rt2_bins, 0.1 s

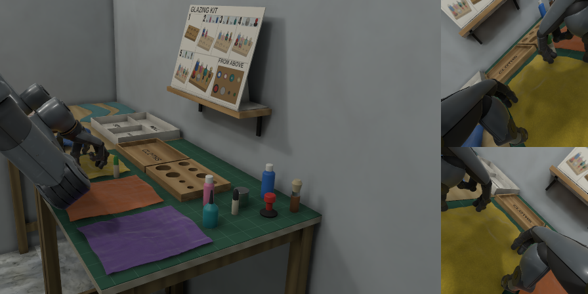R 413 125 40, 0 0 -100, 98 21 0, 55, tips 17 11 124, 27 82 125, 6 82 125, -13 40 67. L 414 300 38, 0 1 -100, -98 21 0, 55, tips 17 -11 124, 27 -82 125, 6 -82 125, -13 -40 67. Base. Camera 49 -1109 531, 55 77 -32, 82 -57 5

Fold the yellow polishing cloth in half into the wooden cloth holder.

0 128 128 123 128 128 128 110 128 128 128 128 128 128 128 128 128 128 128 128 128 128 123 128 128 128 110 128 128 128 128 128 128 128 128 128 128 128 128 128 128 128
